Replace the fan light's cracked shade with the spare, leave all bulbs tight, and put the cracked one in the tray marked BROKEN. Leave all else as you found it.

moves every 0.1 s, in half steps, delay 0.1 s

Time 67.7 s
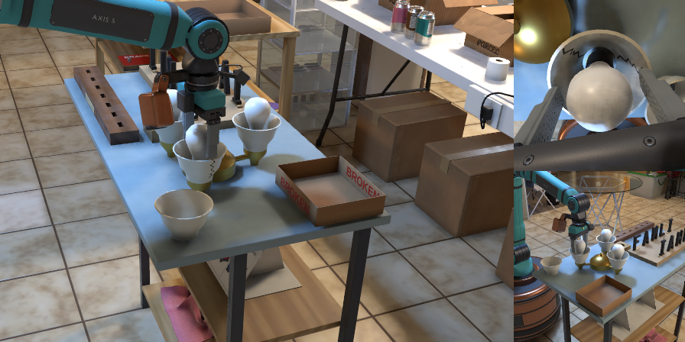C528 R477654561500600500557500418081

hold
R499498498500500500496
hold
R497498500500500500496
hold
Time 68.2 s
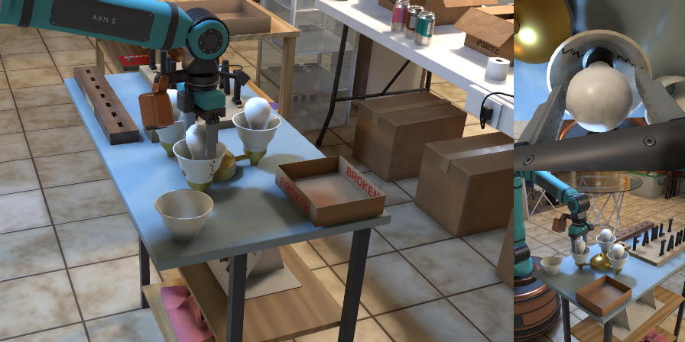C528 R477653560500600500557500418073

R499496498500500500496
hold
R499498498500500500496
hold
R498498501502500499496
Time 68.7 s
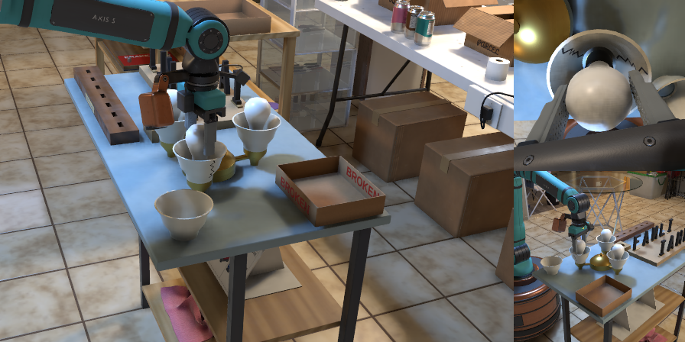C528 R477653560500600500557500418061

hold
R497496500500500500496
hold
R499496498500498500496
R499496498500486500500
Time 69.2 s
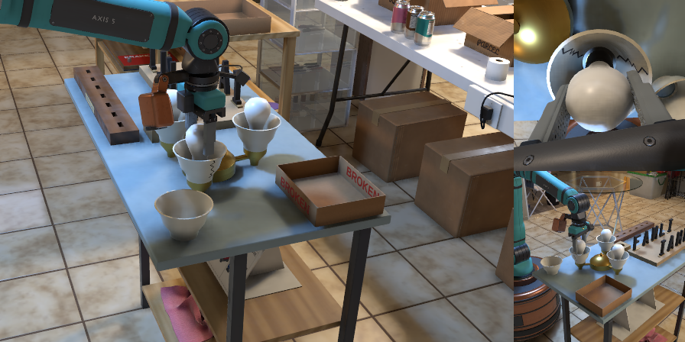C528 R477653560500600500557500418057

R500496500500472500500
R498496501500472500500
hold
R497496500
hold
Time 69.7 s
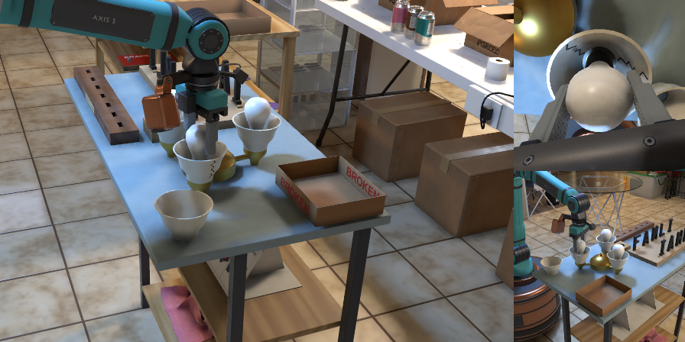C528 R477653560500600500567500425057

hold
R497496500500452500500
R497496500500406500500
R497496500500370500500
R497496500502362499500
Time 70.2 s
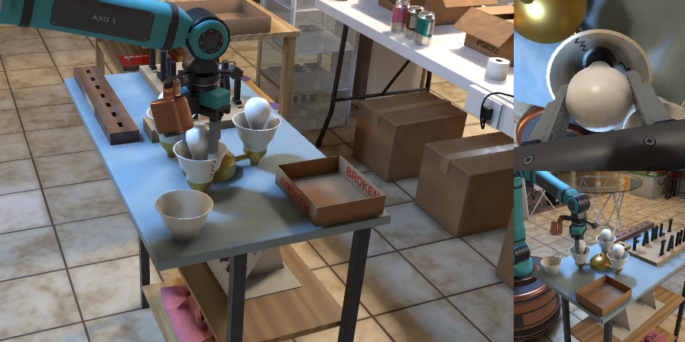C528 R477653560500600500587500451057

R497496500502362499500
R497496500500362500500
R497496500500362500500
R497496500500362500500
R497496500500364500500
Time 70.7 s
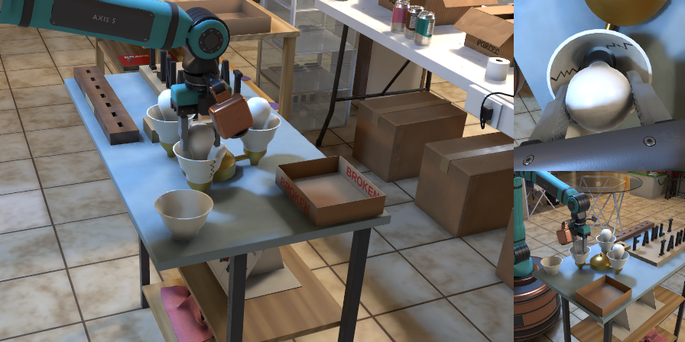C528 R477653560500600500586500551057

R497496500500364500500
R497496500500364500500
R497496500500362500500
R497496500500362500500
R497496500500362500500
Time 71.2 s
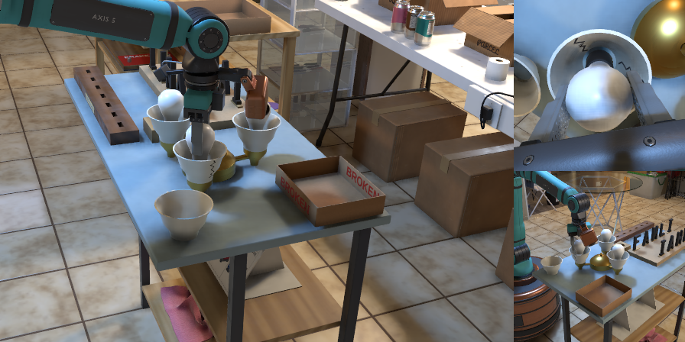C528 R477653560500600500501500600057

R497496500500362500500
R497496500500362500500
R497496500500364500500
R497496500500364500500
R497496500500364500500
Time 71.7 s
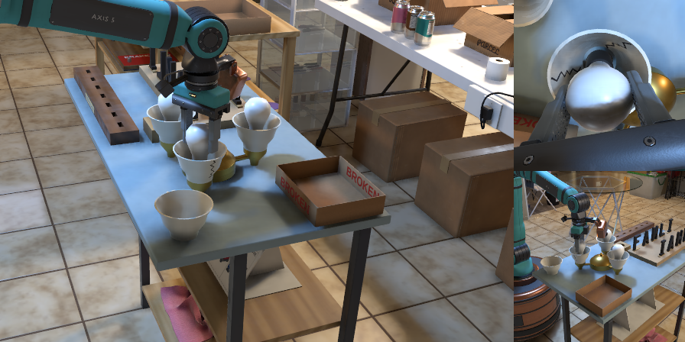C528 R477653561500600500414500552057

R497496500500364500500
R497496500500364500500
R497496500500364500500
R497496500500364500500
R499496498500364500500
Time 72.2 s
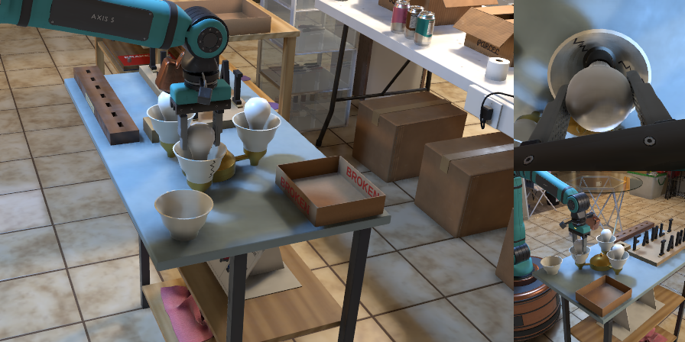C528 R477653561500600500412500453057

R499496498500364500500
R499496498500364500500
R497496500500364500500
R497496500500372500500
R497496500500410500500
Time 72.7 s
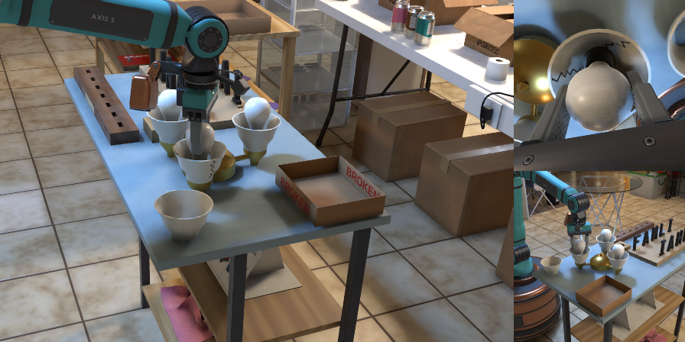C528 R477653560500600500495500400057

R497496500500454500500
hold
hold
hold
R499496498500500500511
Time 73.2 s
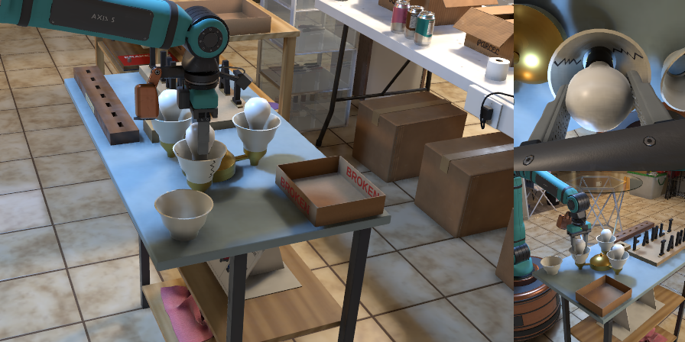C528 R477653560500600500525500403057

hold
hold
hold
R498500501500508500500
R498498501500546500500
R497498500500590500500
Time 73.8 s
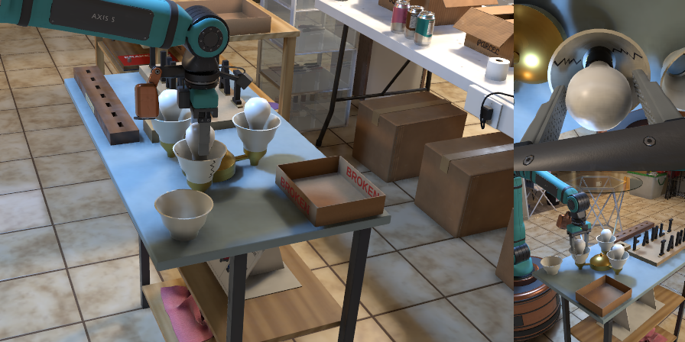C528 R477652560500600500524500403068

R499498498500622500500
R499498498500634500500
R499498498500636500500
R497498500500636500500
R497498500500636500500
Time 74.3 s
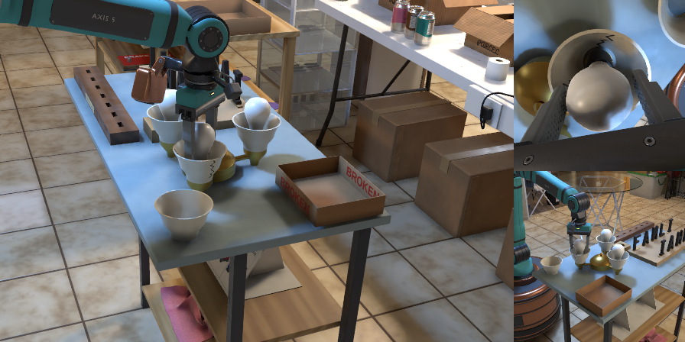C528 R477653560500600500444500417068

R497498500500638500500
R499498498500638500500
R499496498502638499500
R499496498500636497500
R497496500499636498500
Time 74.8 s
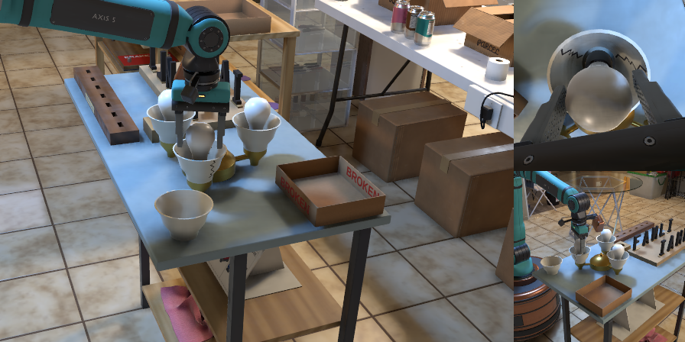C528 R477653560499600500400499506068

R497498500500636500500
R500498500500636500500
R499498498500636500500
R499498498499636498500
R497498500499636498500
